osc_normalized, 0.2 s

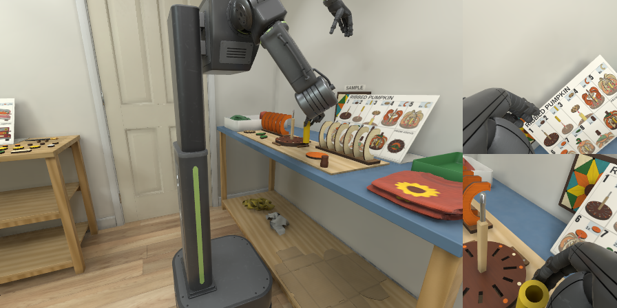R 466 3 933, -17 38 -91, 91 41 0, 23, tips 13 19 105, 20 55 106, 5 55 105, -8 33 49, -18 33 44. L 527 -77 1316, 0 0 -100, -100 0 0, 81, tips 13 10 103, 18 -89 104, 3 -90 105, -11 -90 102, -24 -88 86. Base. Camera -237 -845 1088, 33 90 -28, 94 -35 -1

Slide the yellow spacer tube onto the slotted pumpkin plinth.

[0.004, 0.042, 0.165, 0.001, 0.001, 0.014, 0.79, 0.000, 0.000, 0.000, 0.000, 0.000, 0.000, 0.000, 0.000, 0.000, 0.000, 0.000, 0.000, 0.000, 0.000, 0.000, -0.001, -0.002, 0.000, 0.000, 0.000, 0.000, -1.00, 0.000, 0.000, 0.000, 0.000, 0.000, 0.000, 0.000, 0.000, 0.000, 0.000, 0.000, 0.000, 0.000, 0.000, 0.000, 0.000, 0.000, 0.000]
